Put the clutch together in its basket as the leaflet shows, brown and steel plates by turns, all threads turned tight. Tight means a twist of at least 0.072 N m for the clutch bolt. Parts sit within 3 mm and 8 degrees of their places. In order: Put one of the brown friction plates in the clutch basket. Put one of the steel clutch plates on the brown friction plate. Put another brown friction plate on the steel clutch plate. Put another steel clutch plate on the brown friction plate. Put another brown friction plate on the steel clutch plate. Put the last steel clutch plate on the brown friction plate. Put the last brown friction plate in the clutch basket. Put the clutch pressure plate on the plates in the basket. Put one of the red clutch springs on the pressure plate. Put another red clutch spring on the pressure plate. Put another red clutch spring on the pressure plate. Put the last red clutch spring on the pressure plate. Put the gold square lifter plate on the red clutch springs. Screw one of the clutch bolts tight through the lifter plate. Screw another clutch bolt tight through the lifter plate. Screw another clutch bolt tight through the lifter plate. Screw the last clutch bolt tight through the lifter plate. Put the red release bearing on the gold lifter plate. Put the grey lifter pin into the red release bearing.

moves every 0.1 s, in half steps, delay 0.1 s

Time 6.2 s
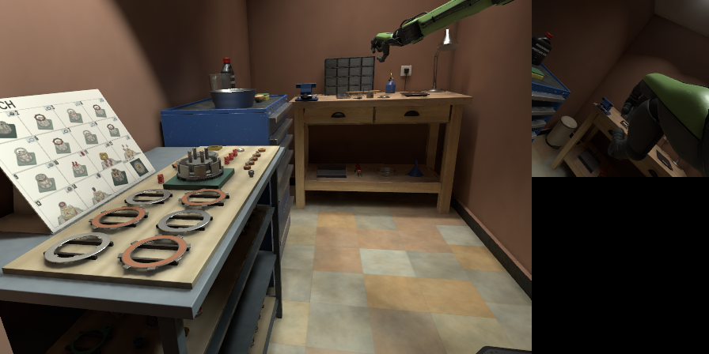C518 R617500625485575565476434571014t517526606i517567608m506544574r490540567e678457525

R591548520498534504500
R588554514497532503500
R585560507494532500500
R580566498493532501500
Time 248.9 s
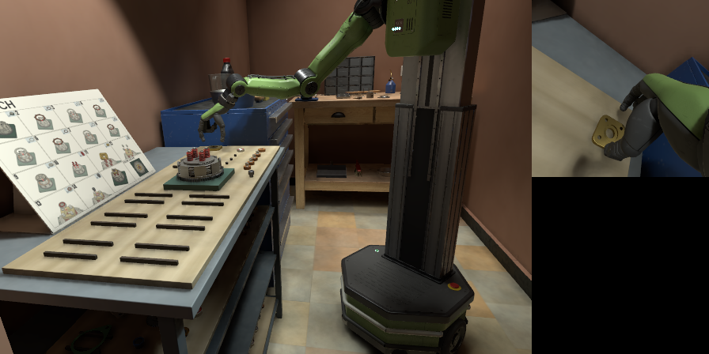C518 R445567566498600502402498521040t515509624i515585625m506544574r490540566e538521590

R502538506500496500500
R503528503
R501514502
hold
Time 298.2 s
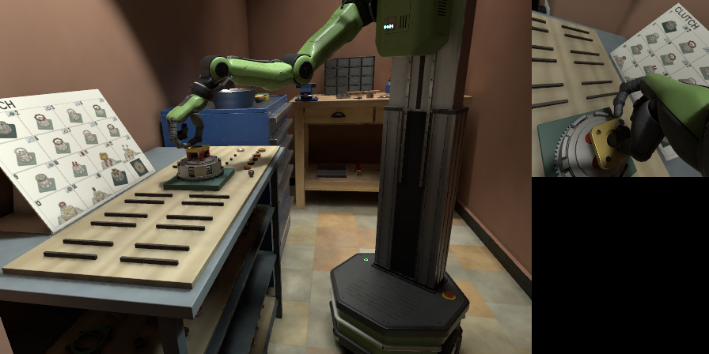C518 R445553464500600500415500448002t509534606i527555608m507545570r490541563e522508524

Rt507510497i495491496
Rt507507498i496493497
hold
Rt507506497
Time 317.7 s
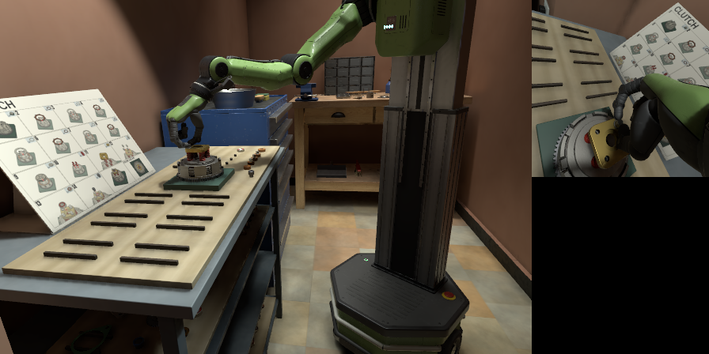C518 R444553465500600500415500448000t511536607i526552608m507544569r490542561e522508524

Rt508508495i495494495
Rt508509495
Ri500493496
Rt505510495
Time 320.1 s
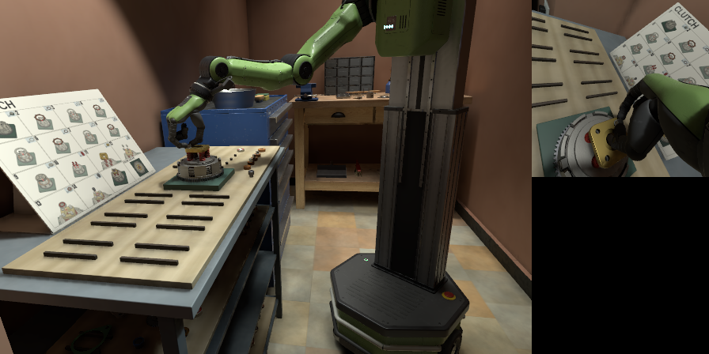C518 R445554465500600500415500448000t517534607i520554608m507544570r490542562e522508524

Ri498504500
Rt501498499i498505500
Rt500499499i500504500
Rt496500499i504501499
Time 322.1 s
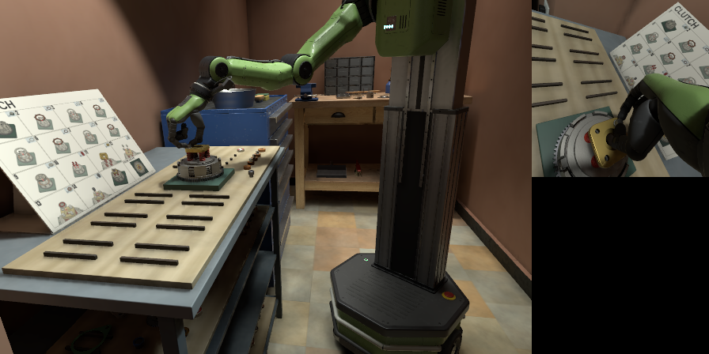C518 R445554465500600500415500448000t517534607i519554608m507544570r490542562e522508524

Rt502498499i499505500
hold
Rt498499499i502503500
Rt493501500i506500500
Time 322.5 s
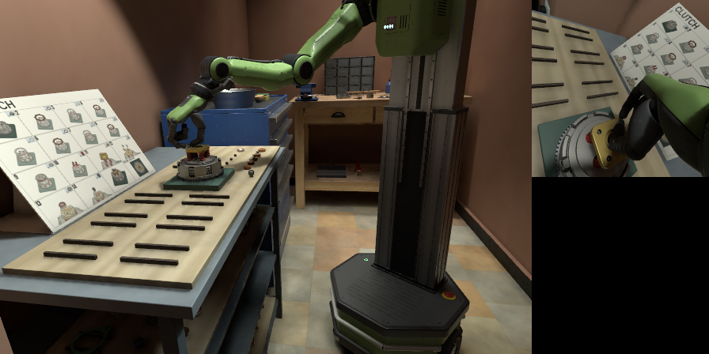C518 R445554464500600500415500448005t518532607i519559608m507544570r490542562e522508524

Rt491502500i509497500
Rt493503500i506496500
Rt498504499i501495499
Rt503508498i496492497
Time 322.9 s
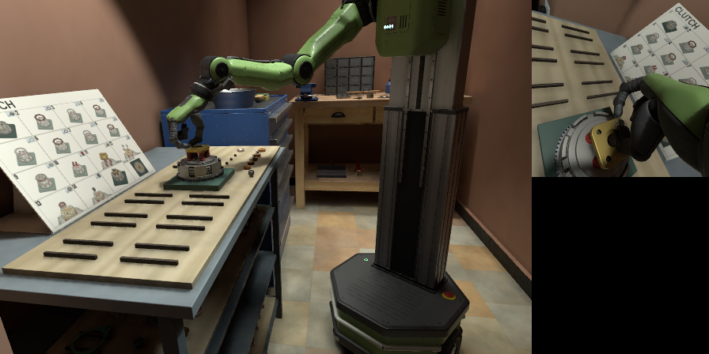C518 R445554464500600500415500448001t509534607i527556608m507544570r490542562e522508524

Rt506510497i494490496
Rt508508497
Ri496493496
Ri497494495
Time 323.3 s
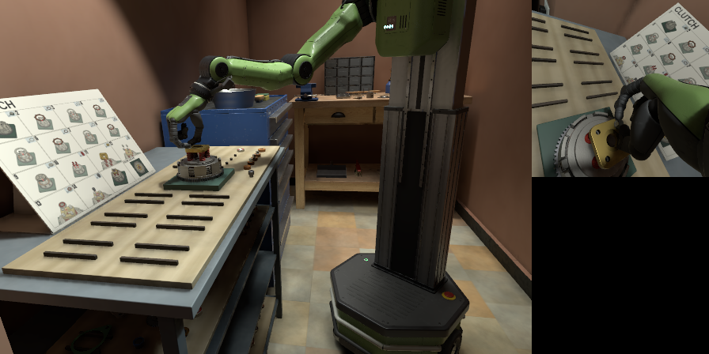C518 R445553464500600500415500448000t510535607i524552608m507544570r490542562e522508524

Rt507508496
Rt507508495
Rt507509495i497493495
Rt507509495
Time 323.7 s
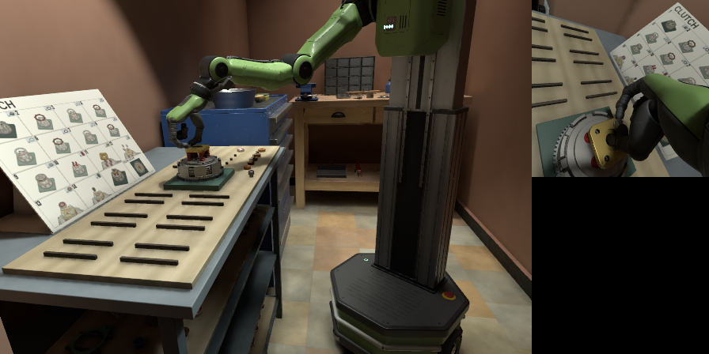C518 R444553465500600500415500448000t513534607i523553608m507544570r490542562e522508524

Rt507510495
hold
Rt502500499i499501500
Rt501499499i499504500
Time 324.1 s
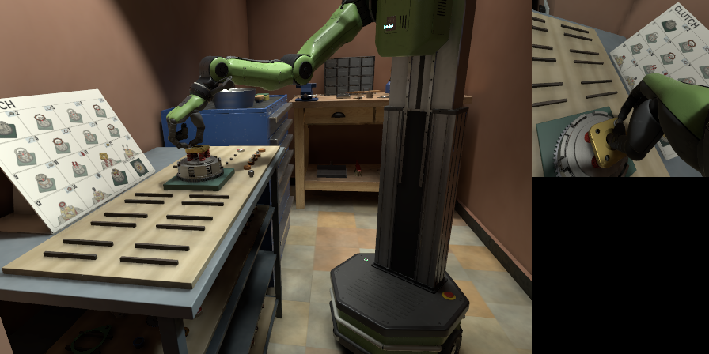C518 R445554465500600500415500448000t518534607i519554608m507544570r490542562e522508524

Rt501498499i499505500
Rt499499499i501504499
Rt495500499i505501499
Rt491502500i508498500
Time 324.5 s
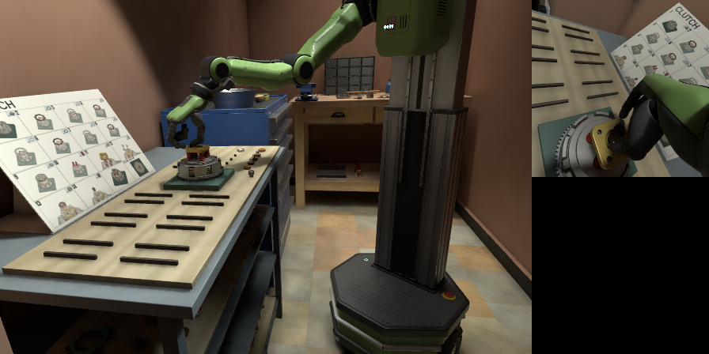C518 R445554464500600500415500448005t517532606i519559608m507544570r490542562e522508524

Rt491502500i507497500
Rt495503500i503496500
Rt502506498i498493498
Rt506509497i495490496
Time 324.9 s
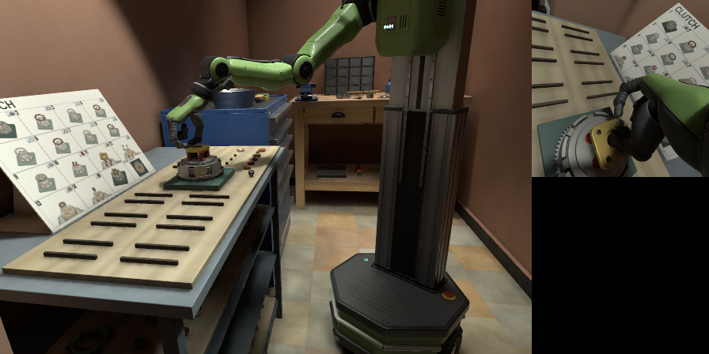C518 R445554464500600500415500448001t508534606i527555608m507544570r490542562e522508524

Rt507510497i495491496
Rt507507498
Rt508507497
Rt508507496
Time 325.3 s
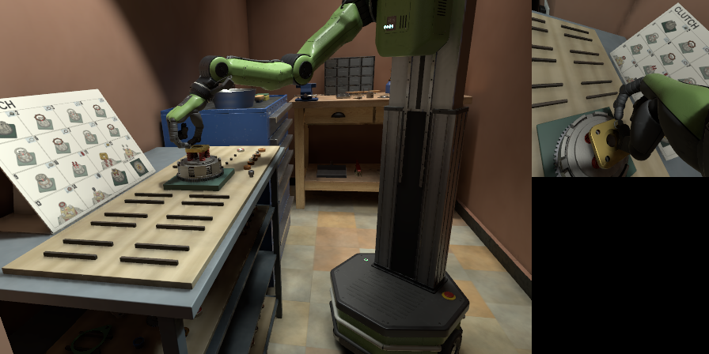C518 R445553464500600500415500448000t510536607i525552608m507544570r490542562e522508524

Ri496493495
Rt508508495
Ri496493495
Rt507509495i497493495
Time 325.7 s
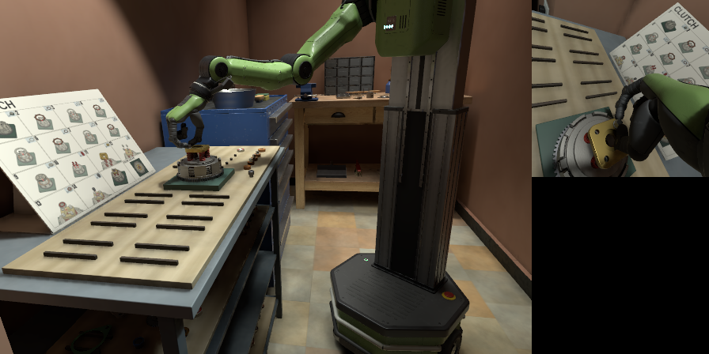C518 R444553465500600500415500448000t514534607i523553608m507544570r490542562e522508524

Rt506510495
hold
Rt502500499i499503499
Rt502498499i499506500
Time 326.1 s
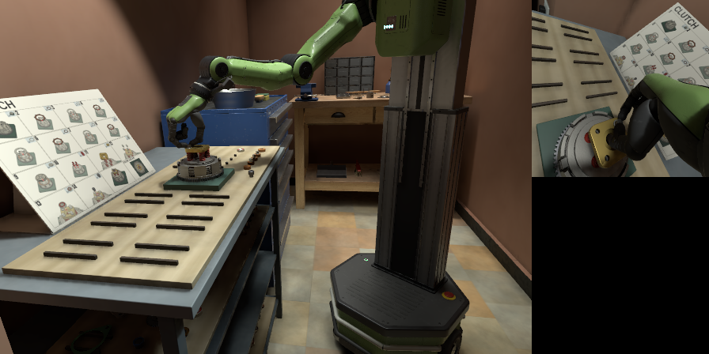C518 R445553465500600500415500448000t518534607i519554608m507544570r490542562e522508524

Rt501498499i500505500
Rt496499499i503502500
Rt492501500i507499500
Rt490502500i508497500
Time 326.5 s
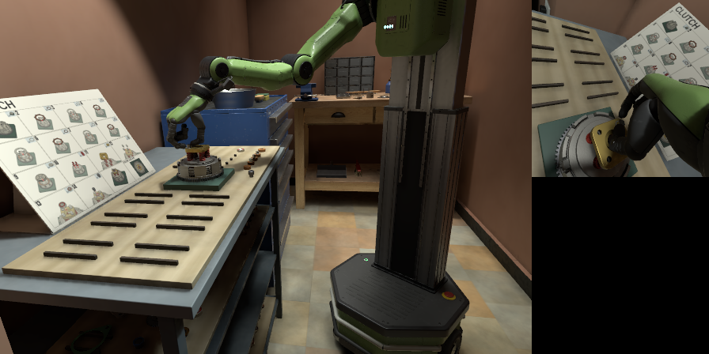C518 R445554464500600500415500448005t516531606i521559608m507544570r490542562e522508524

Rt493503500i505496500
Rt499505499i500494499
Rt505508498i496492497
Rt507510497i494490496
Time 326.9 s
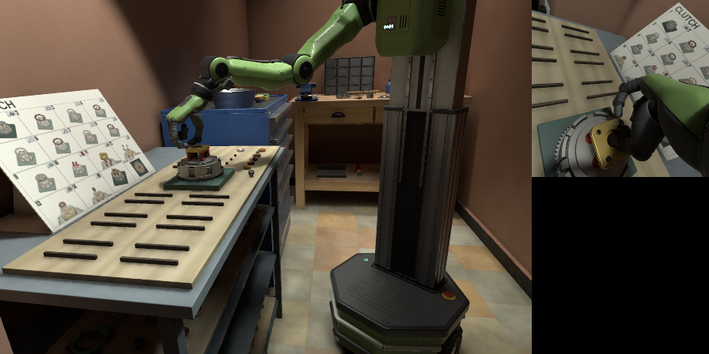C518 R445554464500600500415500448000t509535606i526553607m507544570r490542562e522508524

Rt508507498i496493497
Rt507507497i496493496
Rt508507496
Ri496493495
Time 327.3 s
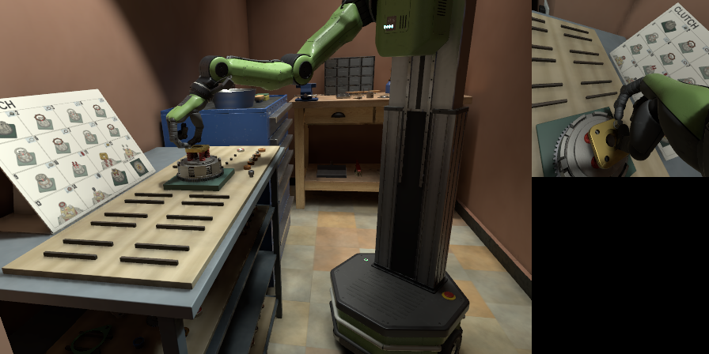C518 R445553464500600500415500448000t511535608i524553609m507544570r490542562e522508524

Rt507509495i498493494
Rt507509495i499493495
Ri499493495
Rt506510495
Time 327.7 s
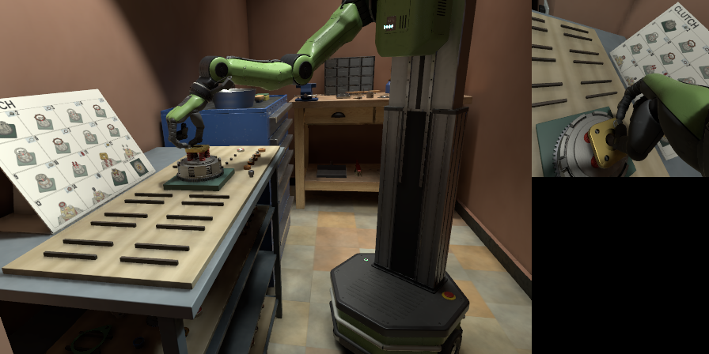C518 R444553465500600500415500448000t516534607i522554608m507544570r490542562e522508524

hold
Rt502500499i500501499
Rt501499499i499505500
Rt501498499i499505500
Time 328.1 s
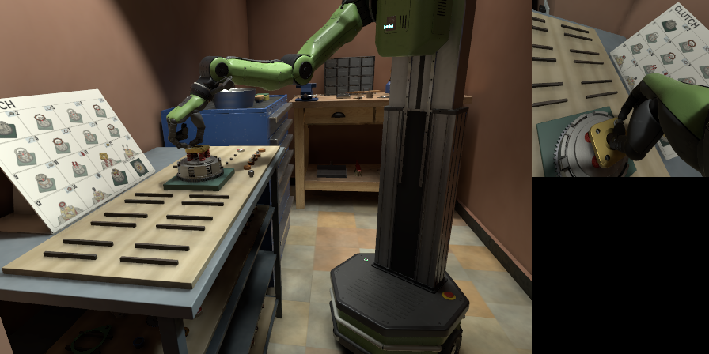C518 R445554465500600500415500448001t518533607i519555608m507544570r490542562e522508524

Rt498499499i502503500
Rt494500500i506500500
Rt491502500i508498500
Rt491502500i506497500
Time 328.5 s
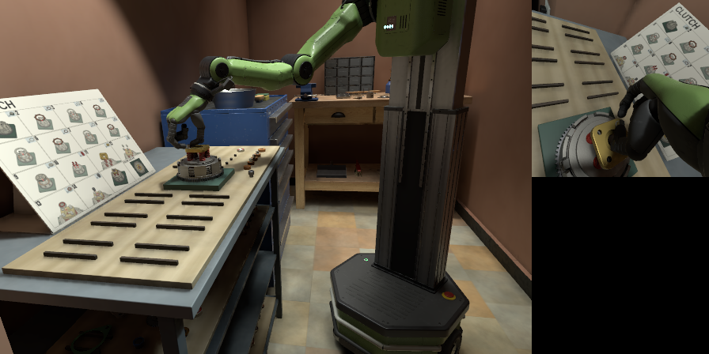C518 R445554464500600500415500448005t515532607i523559608m507544570r490542562e522508524

Rt496504499i502495499
Rt503507498i498493497
Rt507510497i495490496
Rt508507498i495492497
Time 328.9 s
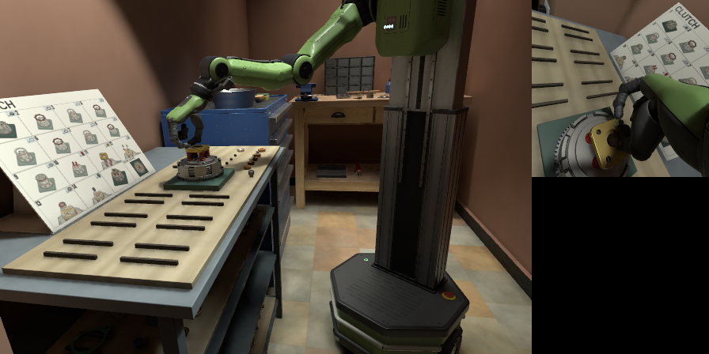C518 R445554464500600500415500448000t510536606i525552606m507544570r490542562e522508524

hold
Ri496493496
Rt507508496i497493495
Rt507508495
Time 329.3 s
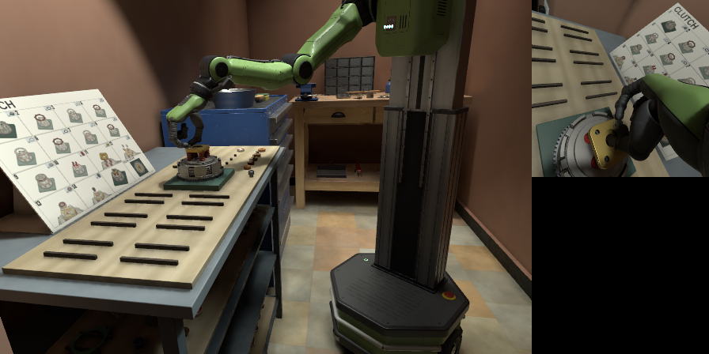C518 R444553465500600500415500448000t512535608i524552608m507544570r490542562e522508524

Rt507509495
Ri499493495
Rt506510495
hold
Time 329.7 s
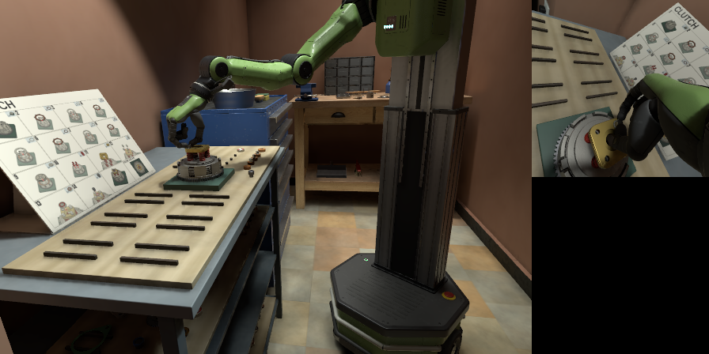C518 R445553465500600500415500448000t515534607i520554608m507544570r490542562e522508524

Rt503500499i500501499
Rt502499499i499503499
Rt502498499i499505499
Rt500498499i500504500
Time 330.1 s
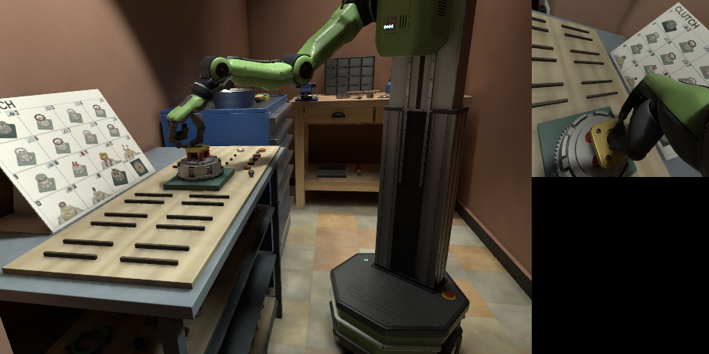C518 R445554464500600500415500448002t518533607i519556607m507544570r490542562e522508524

Rt496500499i504502500
Rt492501500i508499500
Rt491502500i508497500
Rt494503500i504496500
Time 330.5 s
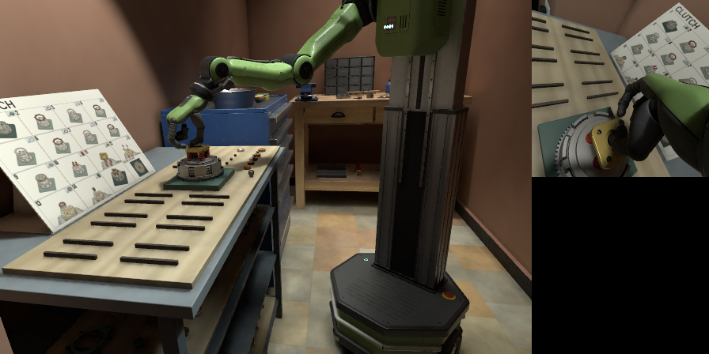C518 R445554464500600500415500448004t512532606i525558608m507544570r490542562e522508524

Rt500506499i499493499
Rt505509498i495491497
Rt507510497i494490496
Rt508507498i496493497
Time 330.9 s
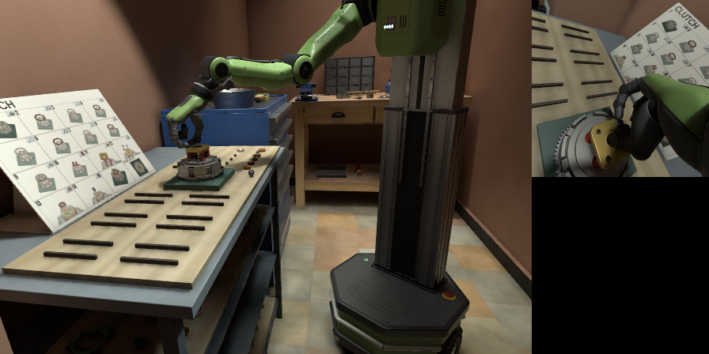C518 R445554464500600500415500448000t509536606i525552607m507544570r490542562e522508524

Ri498493496
Rt508507496i498494495
Ri496493495
Rt508507496
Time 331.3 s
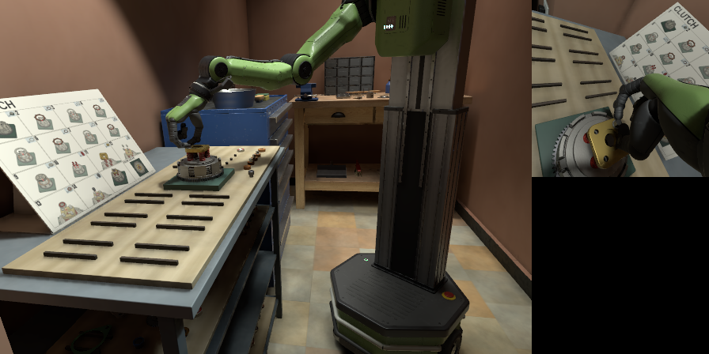C518 R444553465500600500415500448000t511536607i524552608m507544570r490542562e522508524

Ri497493495
R505502496t509507495
hold
Ri501494496
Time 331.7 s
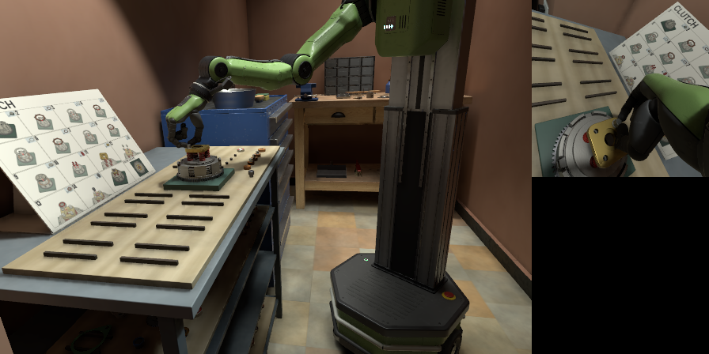C518 R444554465500600500415500448000t513535607i519553608m507544570r490542562e522508524

Rt505499500i499503500
Rt505497499i499506500
Ri499506501
Rt501498499i503504500
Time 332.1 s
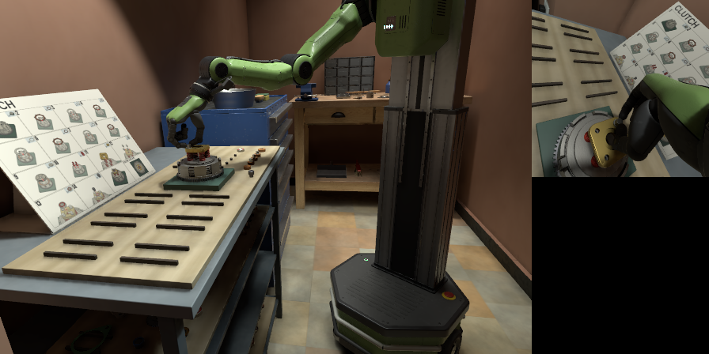C518 R445554465500600500415500448003t516533606i519557607m507544570r490542562e522508524

R498500501t494500500i506500500
Rt491502501i509497500
Rt492503500i505496500
R498500501t498504499i501495499
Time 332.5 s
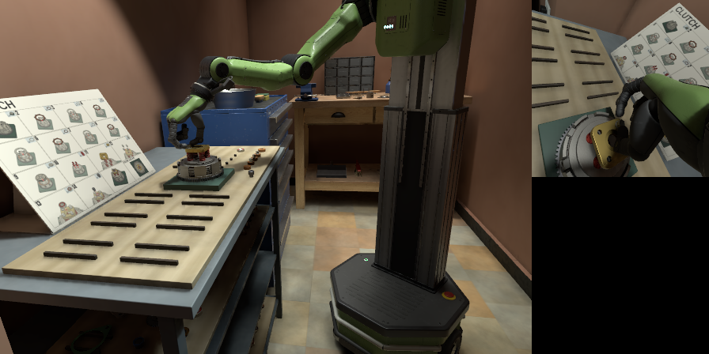C518 R445554464500600500415500448003t510533606i526557608m507544570r490542562e522508524

Rt503507498i496492497
Rt507510497i495491496
Rt507507498i496493497
Rt507507498
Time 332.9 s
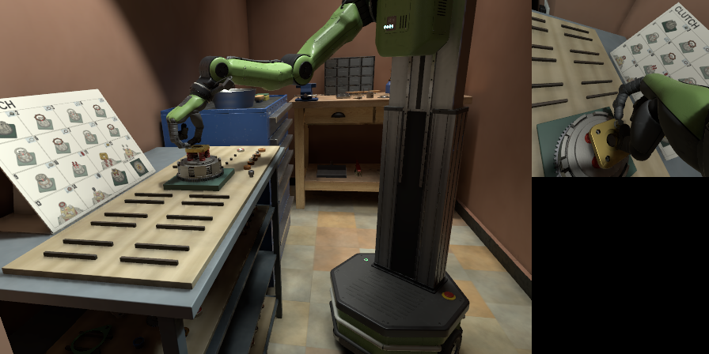C518 R445554464500600500415500448000t510536606i526552607m507544570r490542562e522508524

Rt507507497
R502502499t507507496i495493495
Rt508507496
Ri497493495
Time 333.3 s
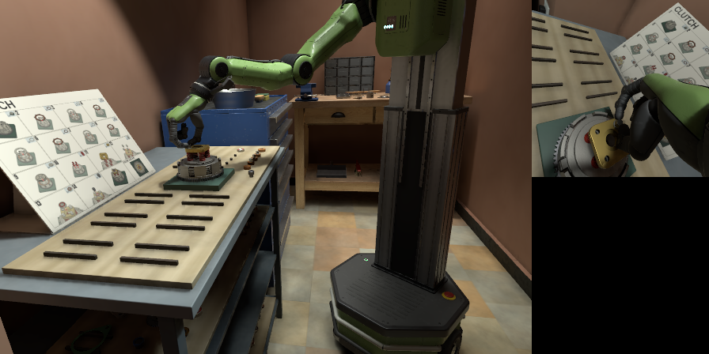C518 R445553465500600500415500448000t511536607i522554608m507544570r490542562e522508524

Rt509508495i500493495
hold
R505502493
R505500493t505498500i499502500
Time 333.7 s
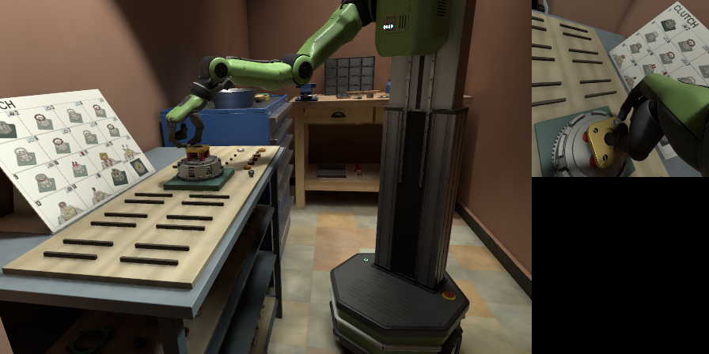C518 R444554465500600500415500448000t514535606i519553608m507544570r490542562e522508524

Rt505497500i499505500
Rt505497500i499506500
Rt501498499i501504500
Rt495500499i505501500
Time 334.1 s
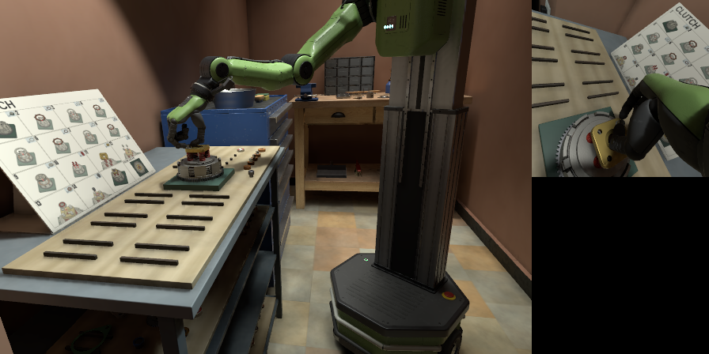C518 R445554464500600500415500447004t518532606i518558607m507544570r490542562e522508524

Rt491501500i508498500
R498500504t491502500i507497500
Rt495504500i503496500
Rt501506499i498493498
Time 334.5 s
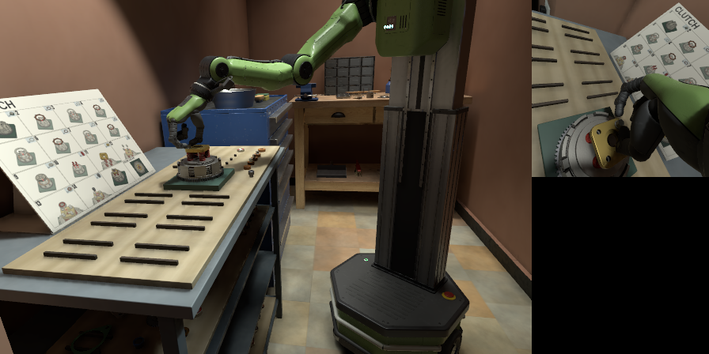C518 R445554464500600500415500448002t508534606i527556608m507544570r490542562e522508524

Rt506509498i495490497
Rt507509497i495491496
Rt507507498
Rt508507497
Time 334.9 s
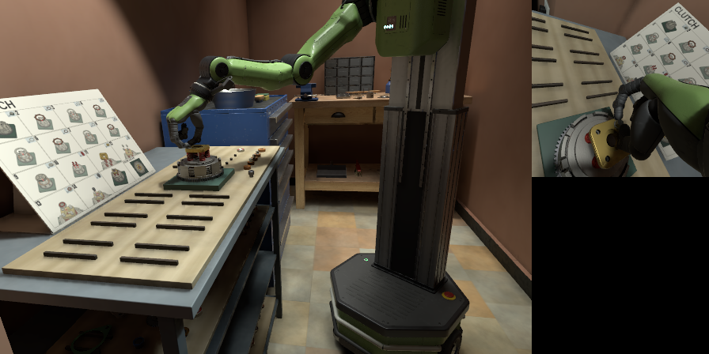C518 R445553464500600500415500448000t510536607i525552608m507544570r490542562e522508524

Rt508507496
hold
Rt508507495
Rt509508495i495494495
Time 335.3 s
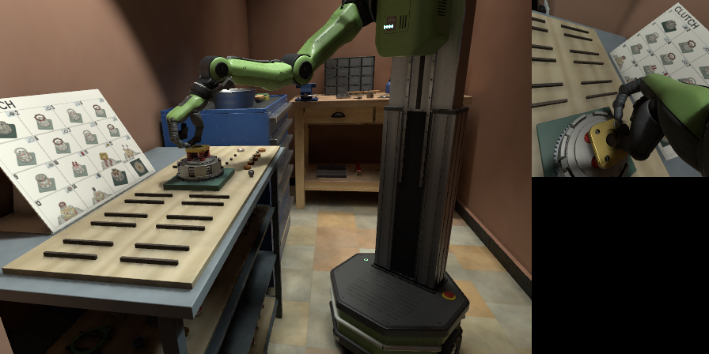C518 R445553465500600500415500448000t511536607i526552608m507544570r490542562e522508524

hold
hold
Rt507509495i500492495
Rt505499499i500503499
